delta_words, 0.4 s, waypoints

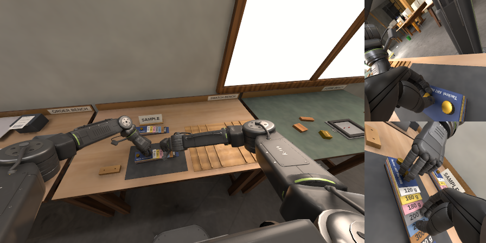R -91 599 367, -2 100 1, -68 -2 73, 15, tips 13 26 105, 18 53 105, 4 53 105, -11 54 102, -23 55 92. L -196 583 341, 1 100 0, -90 1 43, 7, tips 16 -29 104, 20 -46 104, 4 -51 105, -9 -36 47, -18 -35 43. Base. Camera 627, 0 70 71, 100 0 0

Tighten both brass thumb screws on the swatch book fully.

R right 2 down 13 near 2 tipnear 1 tipright 1 open 5t500501499i501507503m499502502r500500500l500500500 L right 1 down 1 away 4 cw 10 close 7t491477488i499505498m500515492r500500500l501501501 B500500500
